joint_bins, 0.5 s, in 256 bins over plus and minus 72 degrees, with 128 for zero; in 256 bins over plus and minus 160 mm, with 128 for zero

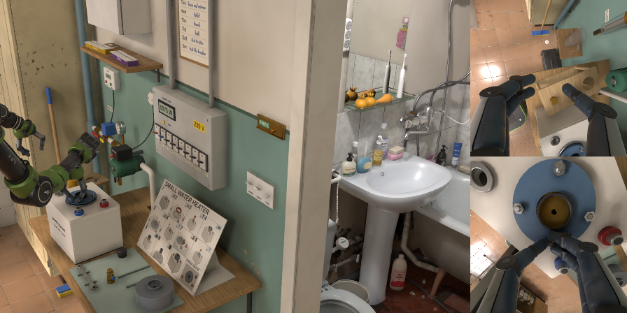R joints -27 25 75 40 -110 80, 511 69 236, 0 0 -100, 73 -68 0, 1, tips 0 -10 145, 12 8 147, -12 9 147. L joints 33 6 111 37 -75 121, 550 440 321, 31 14 -94, 87 -44 22, 42, tips 0 30 146, 12 -28 146, -12 -29 147. Torso joints 841. Base. Camera -408 -1610 1207, 68 62 -40, 67 -74 1

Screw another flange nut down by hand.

126 110 155 112 183 213 0 128 130 127 128 127 127 128 126 127 128 128 128 128 128 128 85 128 128 128 128 128 128 128 128 128 128 128 128 128
